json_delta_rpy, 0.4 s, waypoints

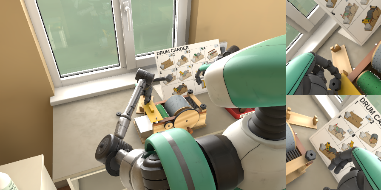R 596 -236 1013, -1 0 -100, 90 44 -1, 36, tips 15 22 125, 24 72 125, 6 73 125, -10 40 66, -21 39 60. L 604 72 991, -1 2 -100, -97 25 1, 7, tips 4 -30 125, 26 -59 126, 7 -44 70, -10 -41 63, -21 -41 56. Base. Camera -215 331 1655, 77 -22 -59, -31 -95 -5

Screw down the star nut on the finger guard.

{"right": {"position": {"x": 0.2, "y": 0.2, "z": -0.4}, "grip": 0.38, "thumb": {"thumb_x": -0.1, "thumb_y": 0.1, "thumb_z": 0.0}, "index": {"index_x": 0.0, "index_y": 0.3, "index_z": 0.2}, "middle": {"middle_x": 0.6, "middle_y": 0.1, "middle_z": 0.2}, "ring": {"ring_x": 0.0, "ring_y": -0.1, "ring_z": -0.1}, "little": {"little_x": 0.2, "little_y": 0.0, "little_z": 0.1}}, "left": {"position": {"x": 0.9, "y": 0.5, "z": -0.3}, "thumb": {"thumb_x": -6.4, "thumb_y": 0.2, "thumb_z": -0.8}, "index": {"index_x": 6.0, "index_y": -2.5, "index_z": 0.1}, "middle": {"middle_x": 0.0, "middle_y": 0.0, "middle_z": -0.4}, "ring": {"ring_x": -0.1, "ring_y": 0.6, "ring_z": -0.2}, "little": {"little_x": 0.3, "little_y": 0.0, "little_z": 0.0}}, "base": {"forward": -0.1, "left": -0.1, "turn_left": 0.0}}
